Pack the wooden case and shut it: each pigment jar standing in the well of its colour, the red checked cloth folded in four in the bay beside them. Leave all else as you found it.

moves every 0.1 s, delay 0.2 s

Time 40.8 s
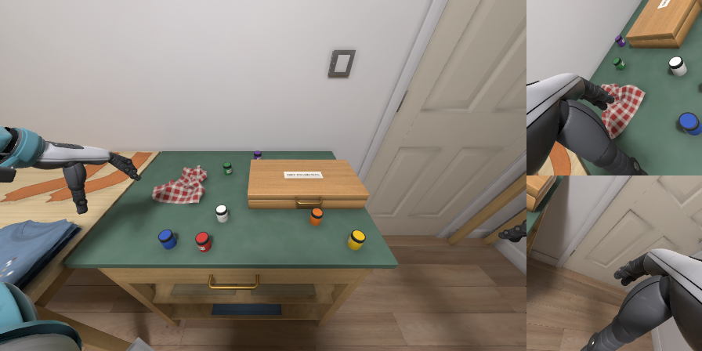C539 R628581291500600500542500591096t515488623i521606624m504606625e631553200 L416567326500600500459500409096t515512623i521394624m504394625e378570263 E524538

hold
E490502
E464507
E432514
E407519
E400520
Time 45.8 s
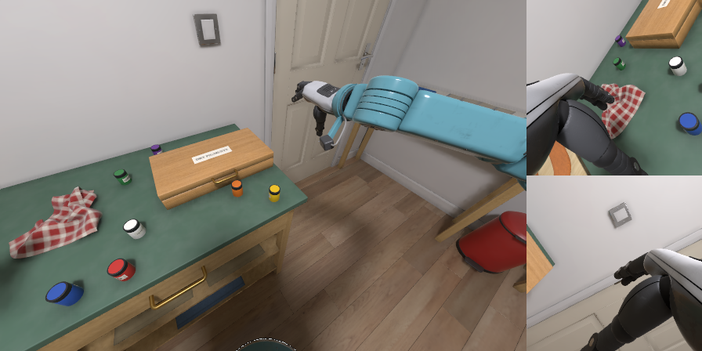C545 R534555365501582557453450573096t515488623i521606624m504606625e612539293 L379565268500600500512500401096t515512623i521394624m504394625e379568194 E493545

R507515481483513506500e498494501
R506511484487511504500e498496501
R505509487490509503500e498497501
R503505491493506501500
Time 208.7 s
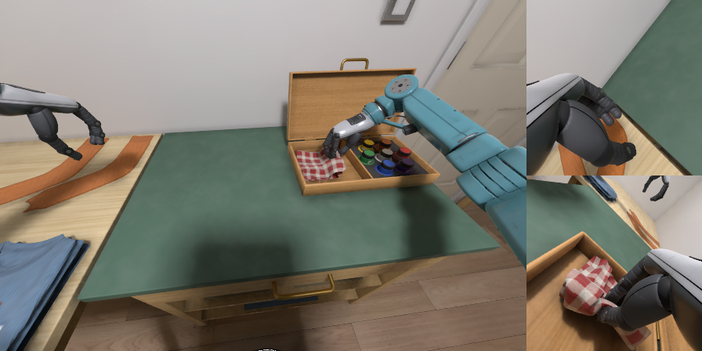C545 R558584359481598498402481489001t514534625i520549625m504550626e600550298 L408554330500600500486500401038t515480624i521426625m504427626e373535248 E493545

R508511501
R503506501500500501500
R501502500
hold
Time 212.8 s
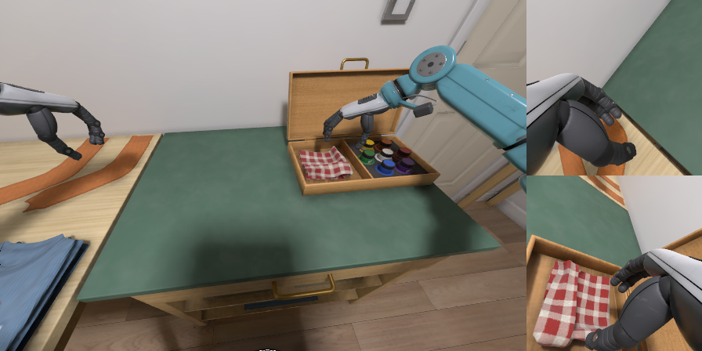C545 R561571360495600500411495545072t515504624i521590625m504590625e613542290 L408553330500600500486500401038t515480624i521426625m504427626e373535248 E493545

R498505500500519499500
R498504500499519499500
R498504500499518499500
R498504501500518499500
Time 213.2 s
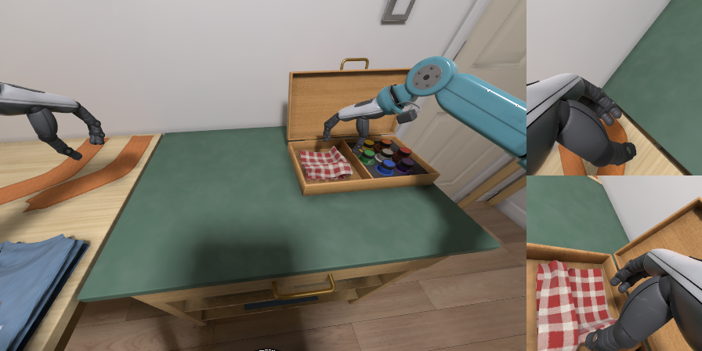C545 R560573360496600501426497568072t515504624i521590625m504590625e617542286 L408553330500600500486500401038t515480624i521426625m504427626e373535248 E493545

R498505501499519499500
R498504500499519499500
R498504500499519499500
R498504500500519499500
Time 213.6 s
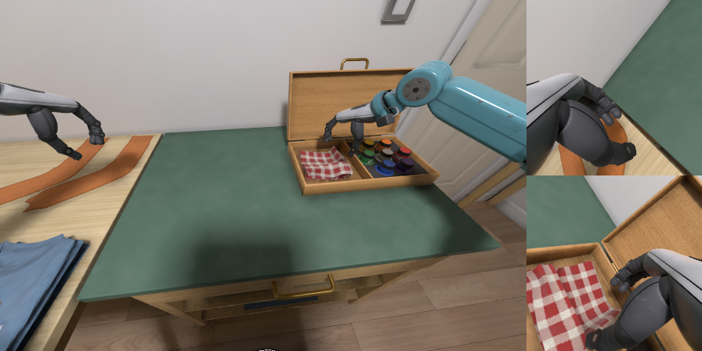C545 R559574361498600500448499585072t515504624i521590625m504590625e618542285 L408553330500600500486500401038t515480624i521426625m504427626e373535248 E493545

R498505501500518499500
R498505501499518499500
R500507500499516499500e496498504
R502510500500512500500
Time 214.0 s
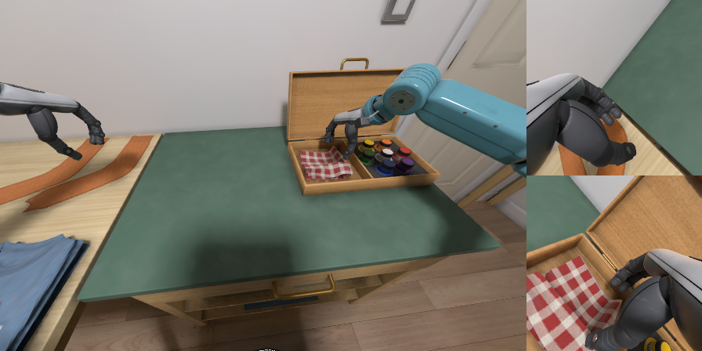C545 R558576361499600500473500596072t515504624i521590625m504590625e617542287 L408553330500600500486500401038t515480624i521426625m504427626e373535248 E493545

R505514501500507500500
R507518501
R508520501500501500500
R508520501500501500500
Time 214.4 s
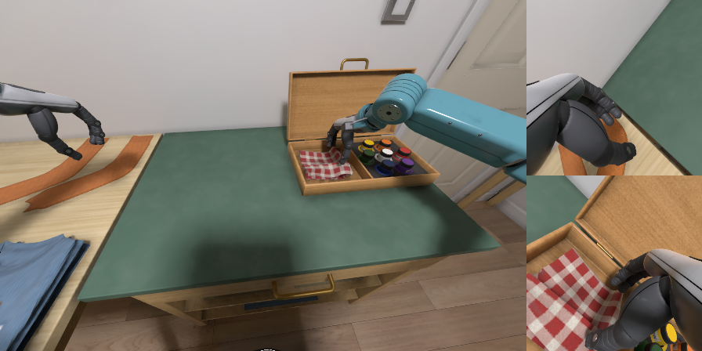C545 R560581361500600500488500599072t515504624i521590625m504590625e616543287 L408553330500600500486500401038t515480624i521426625m504427626e373535248 E493545

R507517500
R506511500
R503498500
R501484500
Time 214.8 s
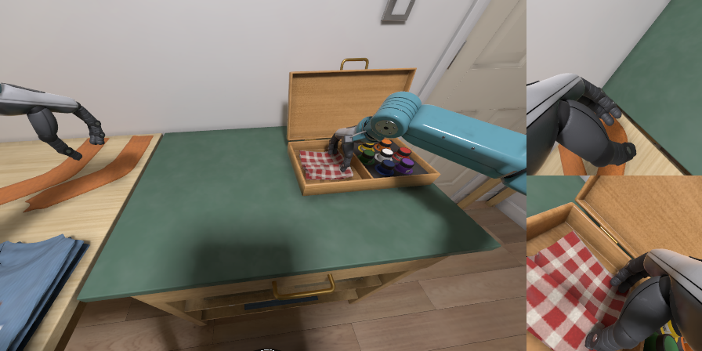C545 R563589361500600499489501599072t515504624i521590625m504590625e617546286 L408554330500600500486500401038t515480624i521426625m504427626e373535248 E493545

R499471500
R499465499
R499462499
R499463499e497483504
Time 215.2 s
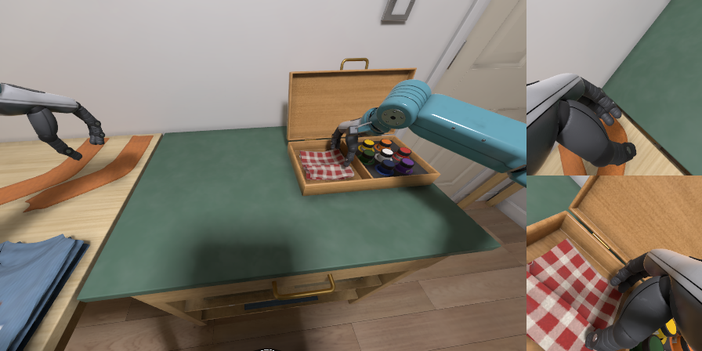C545 R563581361500600500489500599072t515504624i521590625m504590625e618544286 L408554330500600500486500401038t515480624i521426625m504427626e373535248 E493545

R499469499
R500476499
R500487500
hold
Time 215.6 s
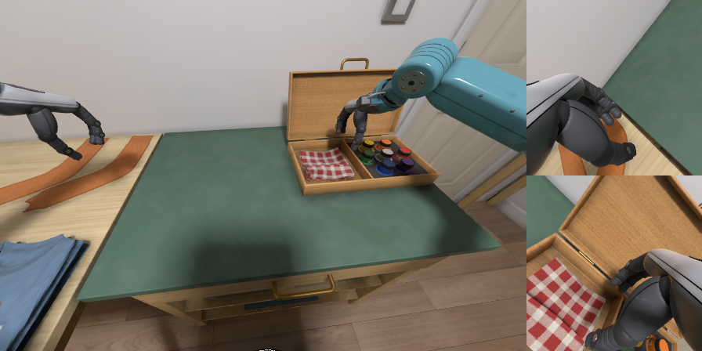C545 R563566361500600500489500599072t515504624i521590625m504590625e617538287 L408553330500600500486500401038t515480624i521426625m504427626e373535248 E493545

R500500500
hold
R500499500 L500499500
R500493499e497505501 L500493499e502501503
R500483499501500500500e493506502 L500484499e505500505
R500477499e489504502 L500477498e508498508
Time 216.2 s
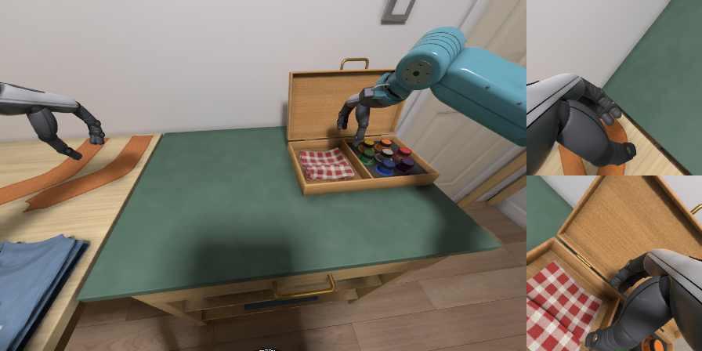C545 R563564361500600499489501599072t515504624i521590625m504590625e616536287 L408553330500600500486500401038t515480624i521426625m504427626e373535248 E493545

R500476499e486501502 L500475499e510496509
R500480500e486499501 L500479501e511495508
R500487501e486498500 L500486502e510495505
R500496502499500499500e488505501 L500496502e508503505
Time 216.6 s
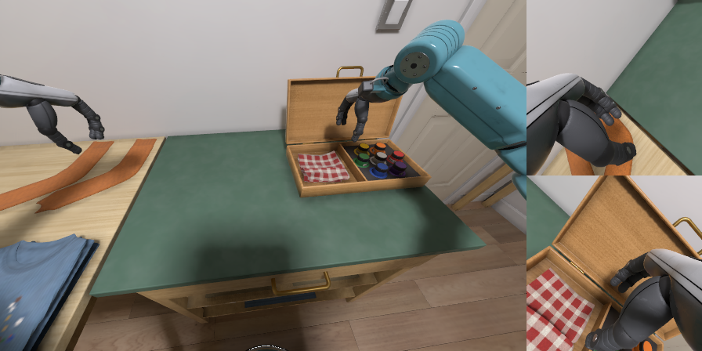C545 R563562364500600501489499599072t515504624i521590625m504590625e611545292 L407551333500600501486501401038t515480624i521426625m504427626e376541255 E493545

Re492508503 Le505506505
hold
hold
hold
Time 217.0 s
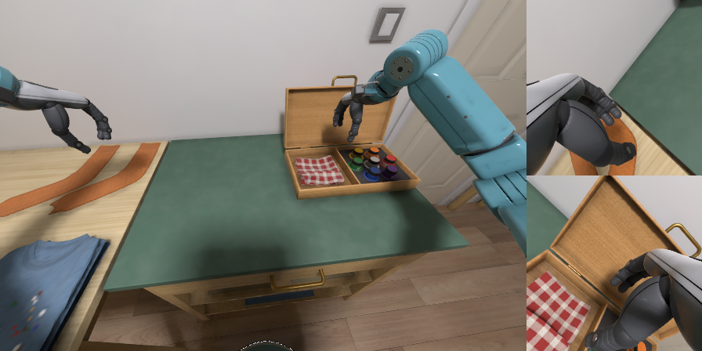C545 R562565368500600499489501599072t515504624i521590625m504590625e606553296 L407554337501600500486500401038t515480624i521426625m504427626e379548260 E493545

B500499499
B496497490
B490494475
B486491462
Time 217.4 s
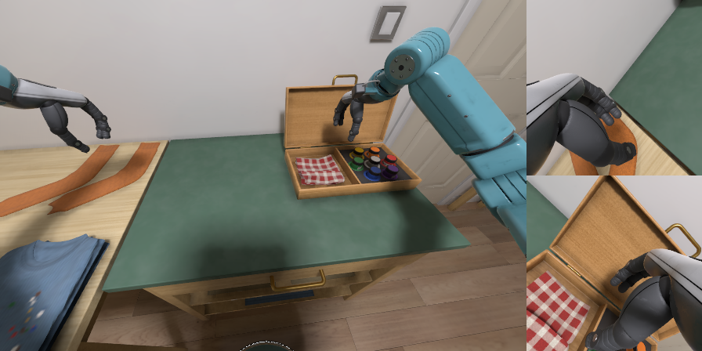C545 R562565367501600500489500599072t515504624i521590625m504590625e606552296 L407554337500600500486500401038t515480624i521426625m504427626e379548260 E493545

R502499499500500501500 B486490461
R500501500 B490493473
hold
hold
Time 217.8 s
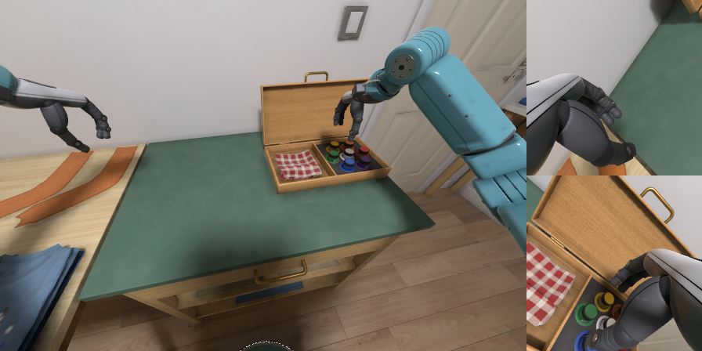C545 R562565367500600500489500599072t515504624i521590625m504590625e606552296 L407554337500600500486500401038t515480624i521426625m504427626e378548260 E493545

hold
hold
hold
hold
